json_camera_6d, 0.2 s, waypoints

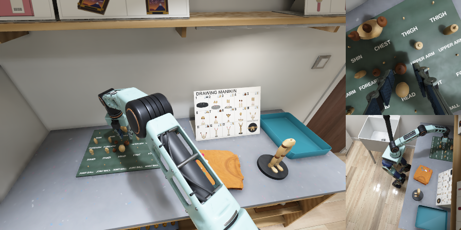R -263 114 849, 1 66 75, 100 5 -6, 42. Base. Head 3 39. Camera 1492, 0 -78 -63
{"arm": {"position": [-0.263, 0.114, 0.849], "rotation": [0.078, -0.748, 0.660, 0.997, 0.049, -0.062], "gripper": 0.042}, "base": [0.000, 0.000, 0.000], "head": [0.050, 0.680]}

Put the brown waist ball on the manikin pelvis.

{"arm": {"position": [-0.274, 0.123, 0.859], "rotation": [0.056, -0.753, 0.656, 0.998, 0.037, -0.043], "gripper": 0.042}, "base": [0.000, 0.000, 0.000], "head": [0.052, 0.680]}
